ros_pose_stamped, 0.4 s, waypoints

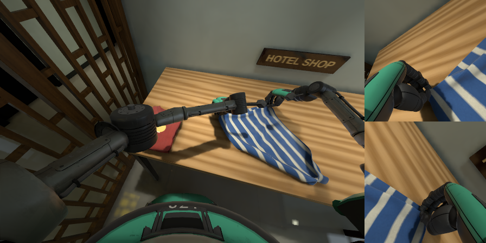R 587 -476 835, 4 2 -100, 97 25 4, 0, tips 17 47 120, 21 59 125, 4 57 123, -12 56 122, -28 58 110. L 526 -200 841, 6 0 -100, -100 -4 -6, 0, tips 16 -47 121, 20 -58 126, 3 -52 124, -13 -49 122, -28 -52 109. Base. Head 0 48. Camera 118 -1 1321, 60 0 -80, 0 -100 0
right_pose: {position: {x: 0.5866, y: -0.4760, z: 0.8352}, orientation: {x: 0.613, y: 0.790, z: 0.017, w: 0.010}}
right_gripper: {position: 0.0000}
right_thumb: {thumb_x: 0.0168, thumb_y: 0.0469, thumb_z: 0.1195}
right_index: {index_x: 0.0207, index_y: 0.0591, index_z: 0.1246}
right_middle: {middle_x: 0.0038, middle_y: 0.0573, middle_z: 0.1233}
right_ring: {ring_x: -0.0121, ring_y: 0.0560, ring_z: 0.1217}
right_little: {little_x: -0.0278, little_y: 0.0579, little_z: 0.1096}
left_pose: {position: {x: 0.5260, y: -0.2004, z: 0.8406}, orientation: {x: -0.720, y: 0.693, z: -0.022, w: 0.019}}
left_gripper: {position: 0.0000}
left_thumb: {thumb_x: 0.0156, thumb_y: -0.0470, thumb_z: 0.1213}
left_index: {index_x: 0.0201, index_y: -0.0584, index_z: 0.1264}
left_middle: {middle_x: 0.0032, middle_y: -0.0521, middle_z: 0.1238}
left_ring: {ring_x: -0.0127, ring_y: -0.0491, ring_z: 0.1218}
left_little: {little_x: -0.0280, little_y: -0.0518, little_z: 0.1094}
base: {forward: 0.0000, left: 0.0000, turn_left: 0.000}
head: {pan: 0.001, tilt: 0.839}

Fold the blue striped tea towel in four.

right_pose: {position: {x: 0.5785, y: -0.4765, z: 0.8823}, orientation: {x: 0.625, y: 0.779, z: 0.046, w: 0.029}}
right_thumb: {thumb_x: 0.0188, thumb_y: 0.0641, thumb_z: 0.1117}
right_index: {index_x: 0.0197, index_y: 0.0441, index_z: 0.1186}
right_middle: {middle_x: 0.0045, middle_y: 0.0521, middle_z: 0.1212}
right_ring: {ring_x: -0.0121, ring_y: 0.0551, ring_z: 0.1217}
right_little: {little_x: -0.0278, little_y: 0.0569, little_z: 0.1096}
left_pose: {position: {x: 0.5266, y: -0.2013, z: 0.8872}, orientation: {x: -0.702, y: 0.710, z: -0.040, w: 0.035}}
left_thumb: {thumb_x: 0.0186, thumb_y: -0.0680, thumb_z: 0.1102}
left_index: {index_x: 0.0196, index_y: -0.0380, index_z: 0.1181}
left_middle: {middle_x: 0.0041, middle_y: -0.0469, middle_z: 0.1211}
left_little: {little_x: -0.0270, little_y: -0.0508, little_z: 0.1094}
base: {forward: 0.0000, left: 0.0001, turn_left: 0.000}
